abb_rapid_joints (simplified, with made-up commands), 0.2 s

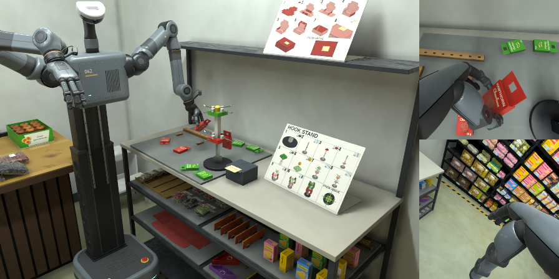R joints 1 122 16 124 100 -56 46, 524 -304 520, 0 0 -100, 100 0 0, 96, tips 17 -13 122, 29 106 123, 6 107 125, -18 107 121. L joints 25 131 -109 131 -16 -17 -131, 220 515 172, 55 -24 -80, 39 -77 51, 34, tips 17 -10 123, 26 -76 125, 6 -45 64, -14 -43 56. Torso joints 859. Base. Camera 1685 -735 806, -69 63 -35, 67 74 -1
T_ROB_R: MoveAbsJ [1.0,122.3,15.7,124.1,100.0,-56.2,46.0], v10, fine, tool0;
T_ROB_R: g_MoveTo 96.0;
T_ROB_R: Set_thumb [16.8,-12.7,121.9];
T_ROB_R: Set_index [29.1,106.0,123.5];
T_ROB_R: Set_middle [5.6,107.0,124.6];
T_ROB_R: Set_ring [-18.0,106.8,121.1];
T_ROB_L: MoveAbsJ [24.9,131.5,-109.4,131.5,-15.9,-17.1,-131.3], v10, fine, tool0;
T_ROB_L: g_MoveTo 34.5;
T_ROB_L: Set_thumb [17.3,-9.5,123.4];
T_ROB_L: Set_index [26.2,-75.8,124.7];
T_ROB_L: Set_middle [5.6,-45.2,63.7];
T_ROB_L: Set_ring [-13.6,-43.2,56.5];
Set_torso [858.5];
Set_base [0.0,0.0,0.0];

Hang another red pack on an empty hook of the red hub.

T_ROB_R: MoveAbsJ [0.4,122.9,16.0,123.8,100.2,-55.7,45.9], v20, fine, tool0;
T_ROB_L: MoveAbsJ [27.4,122.1,-115.0,132.7,-28.4,-42.5,-129.4], v200, fine, tool0;
T_ROB_L: g_MoveTo 19.1;
T_ROB_L: Set_thumb [18.3,-20.5,123.0];
T_ROB_L: Set_index [25.2,-66.1,123.0];
T_ROB_L: Set_middle [5.6,-45.3,63.7];
T_ROB_L: Set_ring [-13.5,-43.3,56.5];
